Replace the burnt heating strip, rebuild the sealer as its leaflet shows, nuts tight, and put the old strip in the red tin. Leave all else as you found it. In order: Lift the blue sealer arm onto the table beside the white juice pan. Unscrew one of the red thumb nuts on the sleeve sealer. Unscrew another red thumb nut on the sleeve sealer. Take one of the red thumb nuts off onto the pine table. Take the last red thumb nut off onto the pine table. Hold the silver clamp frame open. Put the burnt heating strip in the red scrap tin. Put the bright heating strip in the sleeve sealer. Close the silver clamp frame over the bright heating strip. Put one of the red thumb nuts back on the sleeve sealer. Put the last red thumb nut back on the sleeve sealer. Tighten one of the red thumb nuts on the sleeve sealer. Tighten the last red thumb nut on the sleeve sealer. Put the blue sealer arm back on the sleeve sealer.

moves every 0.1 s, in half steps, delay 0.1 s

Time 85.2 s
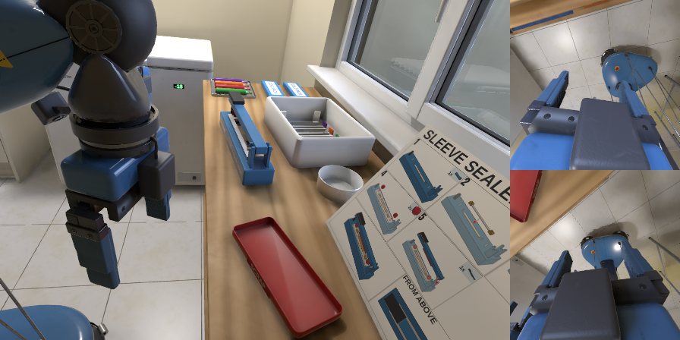C533 R473569310500600500475500403094e399531290 L438584411500600500475500403094e369549379

hold
B501501503
B504503511
B509507522
B513511532
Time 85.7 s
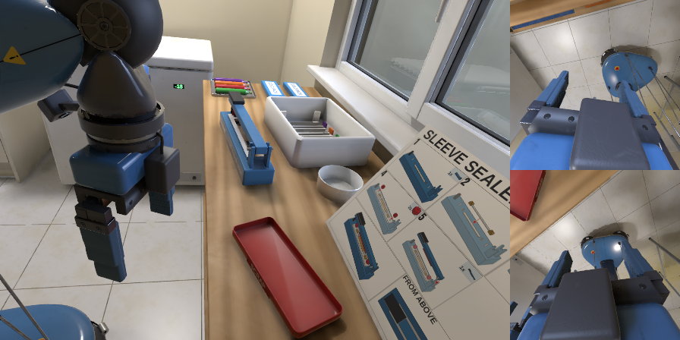C533 R474569313500600500477500403094e400531291 L437584414500600500477500403094e369549379

R505502504 B517514542
B521517552
B524520560
B525523566
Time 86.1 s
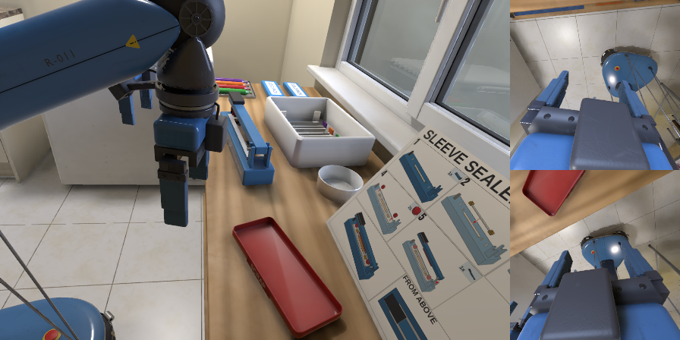C533 R486569337500600500491500400094e413531303 L435584431500600500491500400094e371549387

B527524571
B529525575
B530526578
B529527578
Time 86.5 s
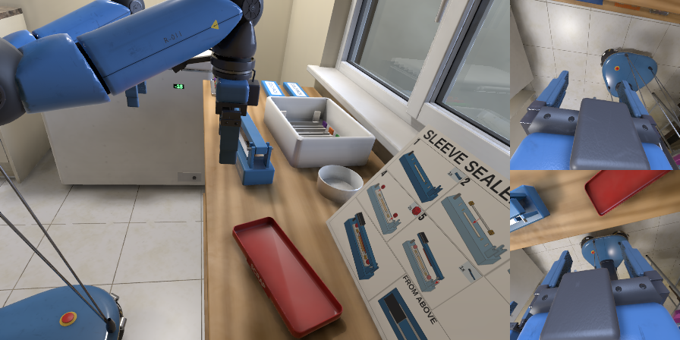C533 R495569377500600500513500401094e432531327 L425584458500600500513500401094e373549400

B529527577
B529526575
B527524571
B525521565
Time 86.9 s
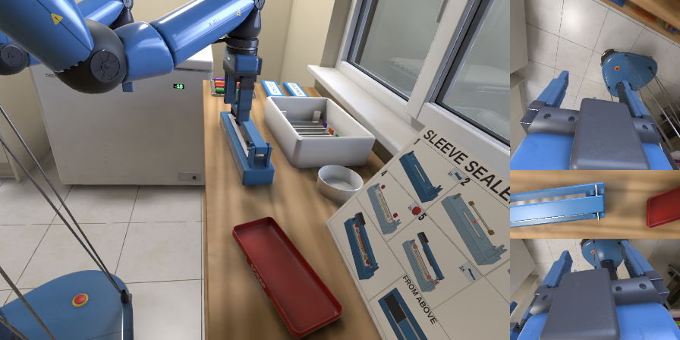C533 R496569421500600500536500407094e445531358 L409584483500600500536500407094e372549415

B522519558
B519516550
B516513541
B512510531
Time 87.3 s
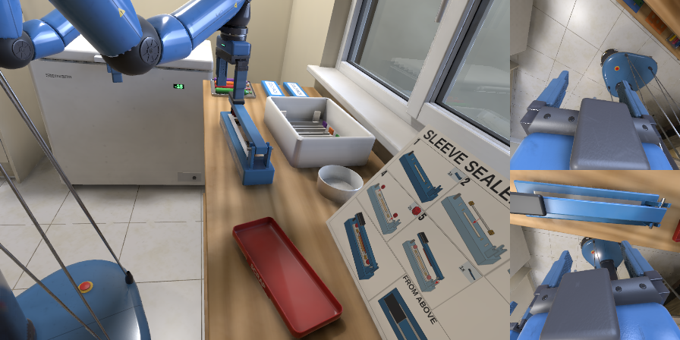C533 R490569452500600500551500414094e451531383 L393584498500600500551500414094e368549425

B508507520
B504503509
hold
hold
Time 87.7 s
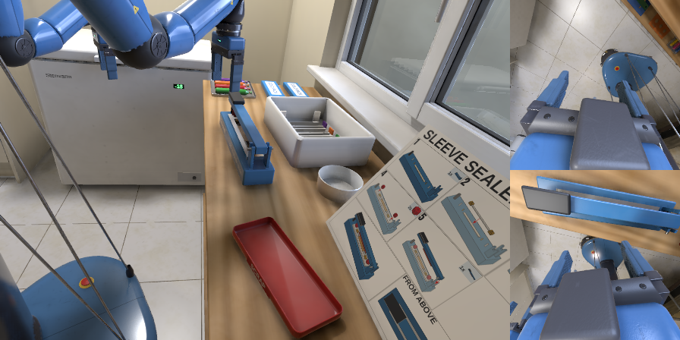C533 R486569462500600500555500417094e452531392 L388584503500600500555500417094e366549429

hold
hold
hold
hold
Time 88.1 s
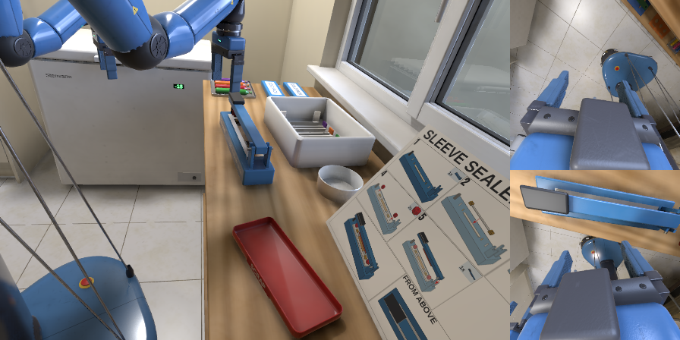C533 R487569461500600500555500417094e452531392 L388584502500600500555500417094e366549429

E489500
E465501
E433501
E401502
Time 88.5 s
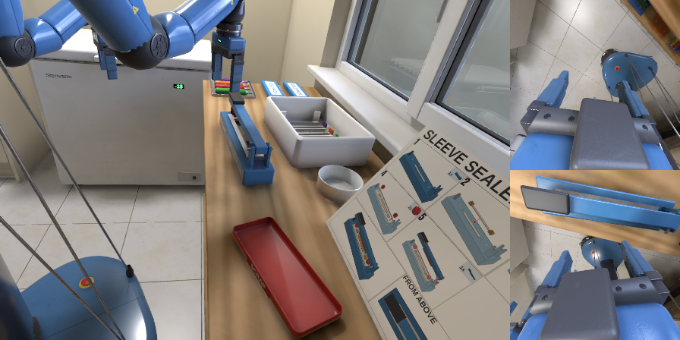C533 R487569461500600500555500417094e452531392 L388584502500600500555500417094e366549429

E375502
E358503
E351503
E356503
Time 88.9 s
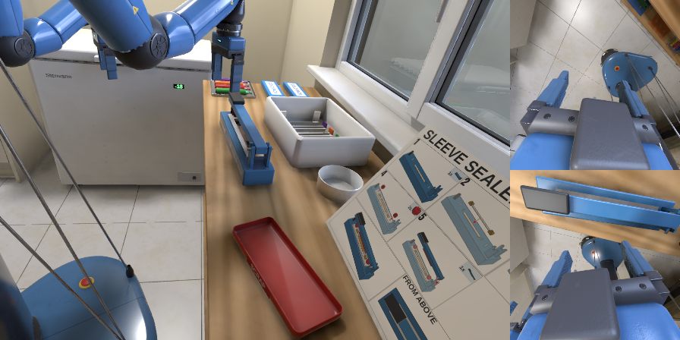C533 R487569461500600500555500417094e452531392 L388584502500600500555500417094e366549429

E371502
E396502
E428501
hold
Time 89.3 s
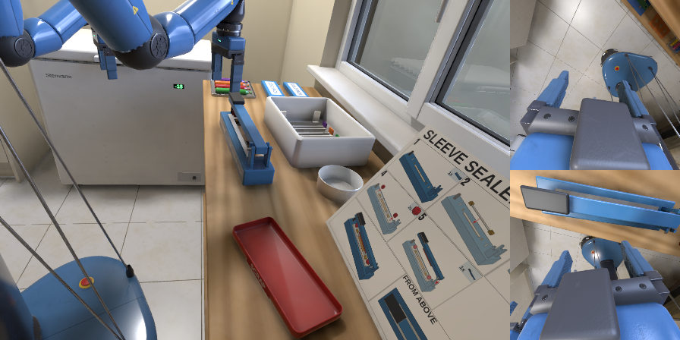C533 R487569461500600500555500417094e452531392 L388584502500600500555500417094e366549429

hold
hold
hold
hold
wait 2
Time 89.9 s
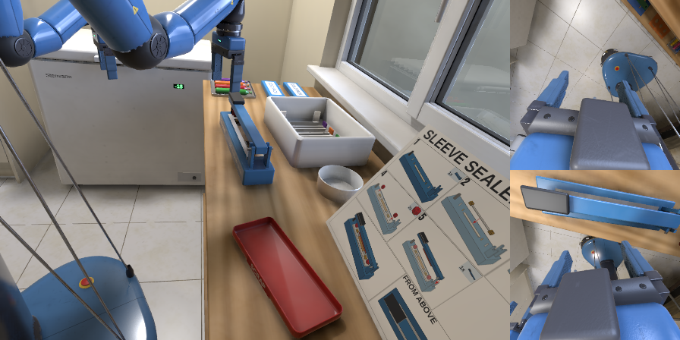C533 R487569461500600500555500417094e452531392 L388584502500600500555500417094e366549429

R510510500500476500460
R524520502500446500460
R536532503500418500460
R544540507500398500500
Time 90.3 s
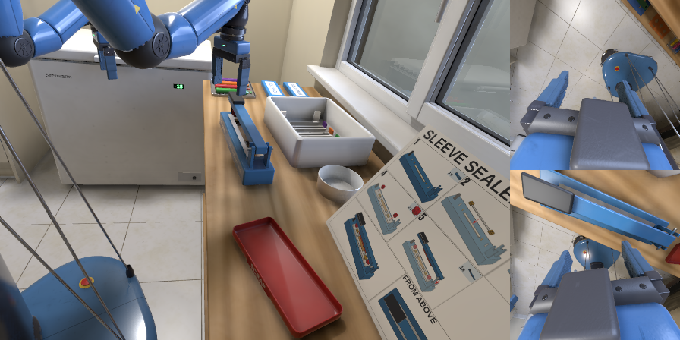C533 R490572461500600500576500435094e453530392 L388584502500600500555500417094e366549429

R548542506500390500460
R546540505500392500473
R534534502500418498500
R522528501502448499500
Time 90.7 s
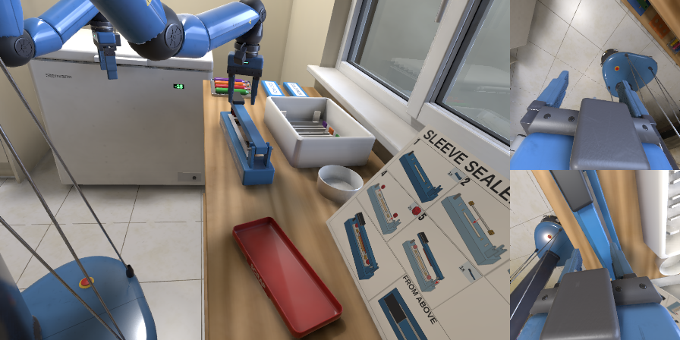C533 R500581462499600499600501508053e458527394 L388584502500600500555500417094e366549429

R510524500502474500500
R502520500500492500500
hold
R500502500
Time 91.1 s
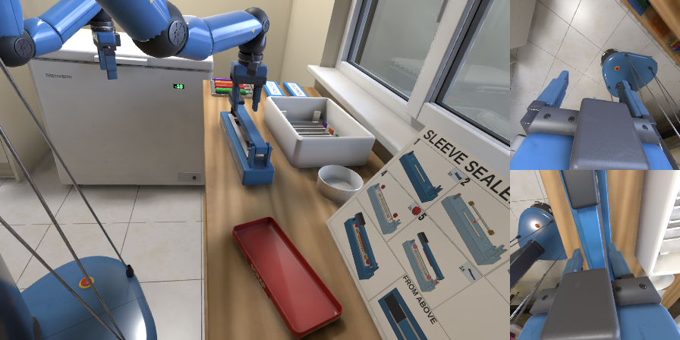C533 R502586462500600500597501526050e460526395 L388584502500600500555500417094e366549429

hold
hold
R500518500
R500536500
R500540498
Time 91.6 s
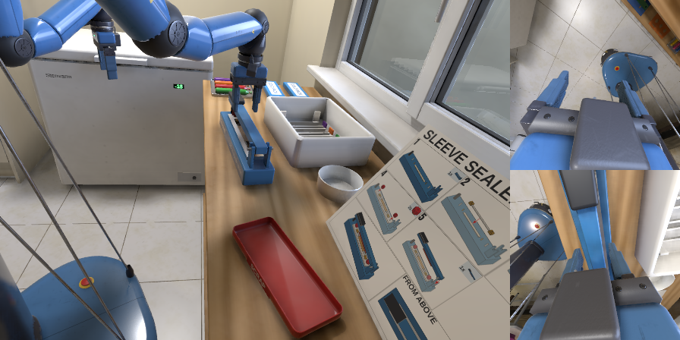C533 R502588462500600500597500525050e460525395 L388584502500600500555500417094e366549429

R500532500
R500518500
hold
hold
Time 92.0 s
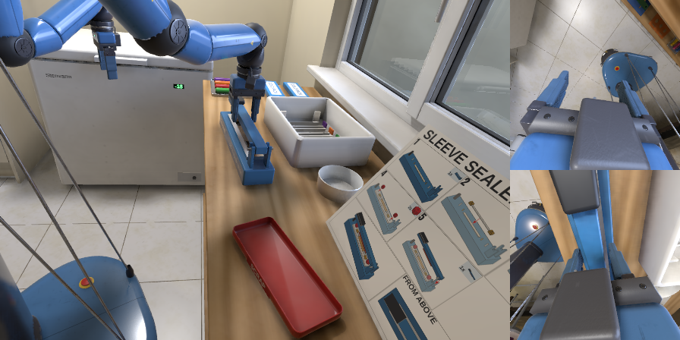C533 R502595462500600500597500525050e460525396 L388584502500600500555500417094e366549429

hold
hold
R500500500500500498460
R500500500500500498460
R498500500500500500460
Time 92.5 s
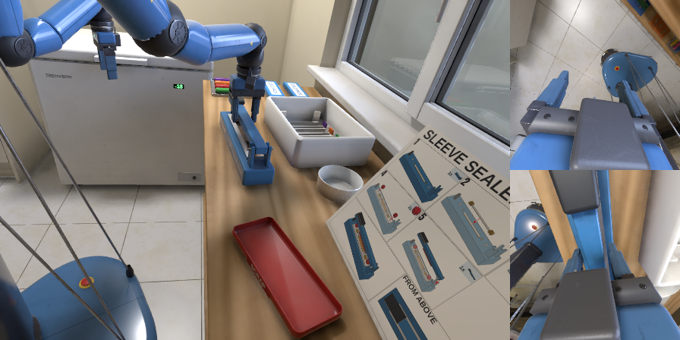C533 R502595462501600500597500525050e460525395 L388584502500600500555500417094e366549429

hold
hold
R500500500500500500461
hold
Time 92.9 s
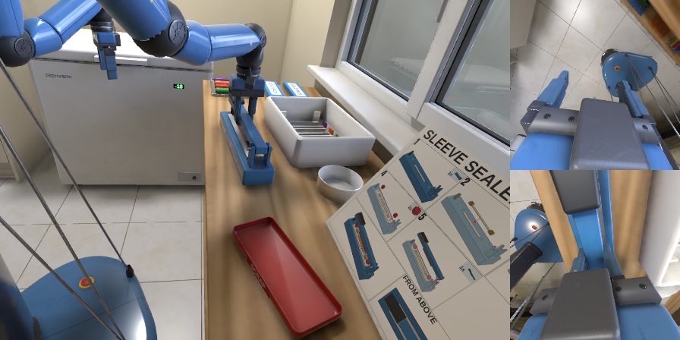C533 R502595462500600500597500525032e460525395 L388584502500600500555500417094e366549429

hold
R500494500
R500484500
R500474500
R500468500
R503456497
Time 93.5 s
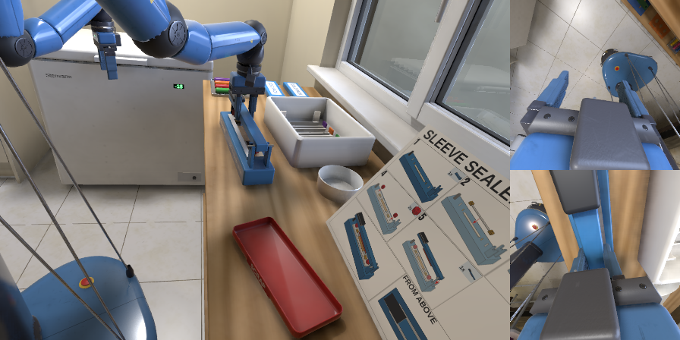C533 R502593462500600500597500525032e459526395 L388584502500600500555500417094e366549429

R507442487
R515448471500502500500
R528466453
R538482439500502500500
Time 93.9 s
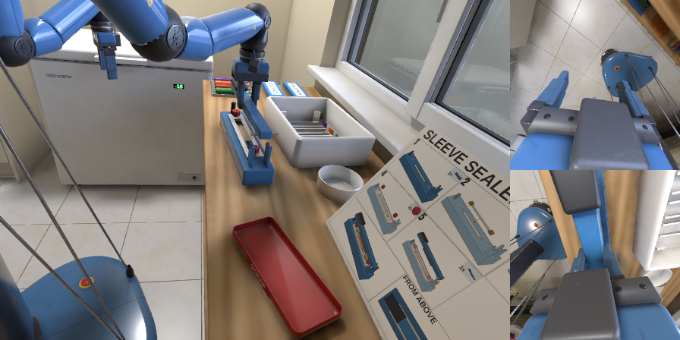C533 R504583459501600500597499525032e460527393 L388584502500600500555500417094e366549429

R542492428500504500500
R545496425
R547498425500502500500
R545498425
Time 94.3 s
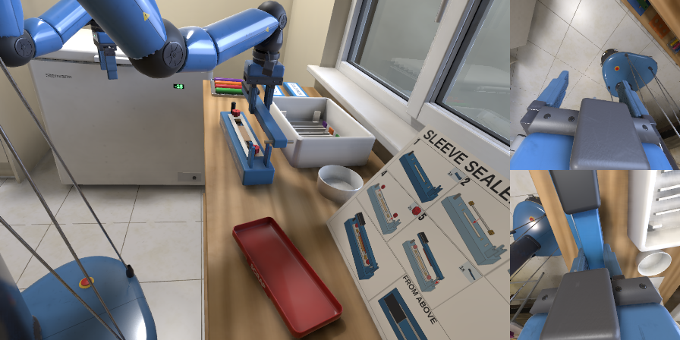C533 R513580445500600500597499523032e461532384 L388584502500600500555500417094e366549429

R545498427500504500500
R545502427
R545512425498502500500
R545530425498504500500
